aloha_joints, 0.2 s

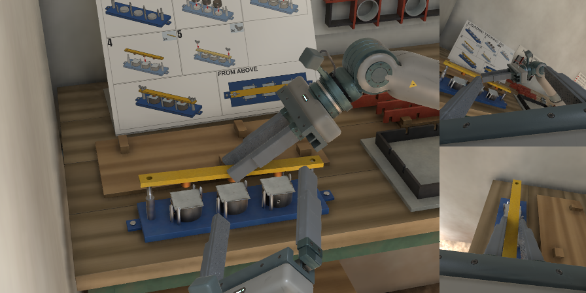R joints 45 23 -54 104 -123 56 -7, 638 82 89, 33 75 -57, 92 -40 0, 24. L joints -19 3 25 139 -88 60 -17, 436 194 190, 72 -67 14, -58 -50 64, 128. Torso joints 701. Base. Camera -111 658 740, 68 -49 -54, -60 -80 -1
[-0.328, 0.046, 0.444, 2.427, -1.529, 1.055, -0.294, 1.00, 0.779, 0.395, -0.937, 1.813, -2.144, 0.970, -0.128, 0.19, 0.701, 0.000, 0.000, 0.000]

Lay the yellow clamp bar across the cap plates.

[-0.329, 0.045, 0.444, 2.427, -1.528, 1.055, -0.295, 1.00, 0.767, 0.396, -0.939, 1.805, -2.147, 0.955, -0.140, 0.11, 0.701, 0.000, 0.000, 0.000]
